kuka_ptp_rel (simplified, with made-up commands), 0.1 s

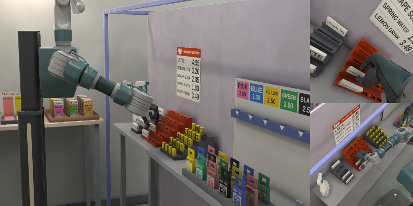R joints 64 12 -91 113 17 -93 88, 457 135 75, 17 3 -99, 97 16 17, 11, tips 14 29 124, 15 65 125, 7 44 70, -10 41 61, -22 40 55. Torso joints 623. Base. Camera 218 -1996 519, 12 98 -16, 99 -12 0

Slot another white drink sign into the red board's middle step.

PTP_REL {A1 0.58, A2 -2.02, A3 0.68, A4 -0.23, A5 0.84, A6 -1.86, A7 0.12}
